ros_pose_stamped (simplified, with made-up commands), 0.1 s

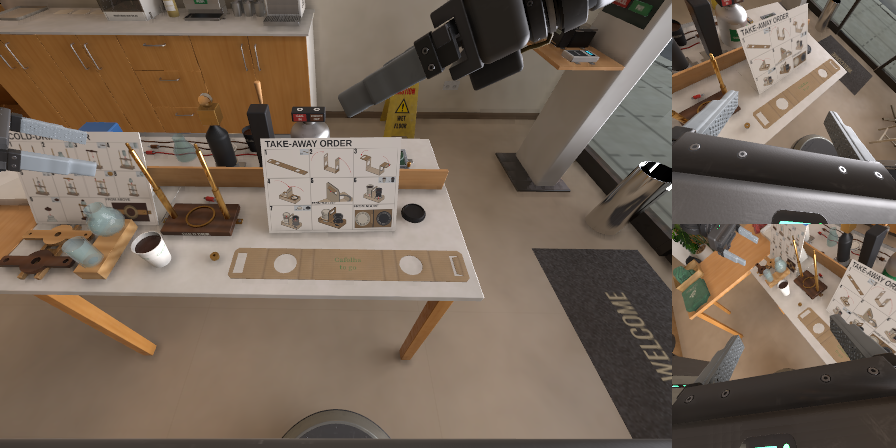R 411 -41 613, 28 75 -60, 89 -44 -13, 110. L 493 401 474, 46 -65 -60, -78 -62 7, 110. Base. Head 0 50. Camera 124 2 734, 65 0 -76, 0 -100 0
right_pose: {position: {x: 0.4112, y: -0.0408, z: 0.6133}, orientation: {x: -0.774, y: -0.450, z: -0.345, w: 0.283}}
right_gripper: {position: 0.1100}
left_pose: {position: {x: 0.4929, y: 0.4009, z: 0.4736}, orientation: {x: 0.812, y: -0.376, z: 0.387, w: 0.224}}
left_gripper: {position: 0.1100}
base: {forward: 0.0000, left: 0.0000, turn_left: 0.000}
head: {pan: 0.000, tilt: 0.871}

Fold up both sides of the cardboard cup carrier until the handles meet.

right_pose: {position: {x: 0.4593, y: -0.0601, z: 0.5809}, orientation: {x: -0.807, y: -0.386, z: -0.341, w: 0.290}}
left_pose: {position: {x: 0.5119, y: 0.3860, z: 0.4293}, orientation: {x: 0.856, y: -0.325, z: 0.338, w: 0.216}}
base: {forward: -0.0001, left: 0.0000, turn_left: 0.001}
head: {pan: 0.003, tilt: 0.871}
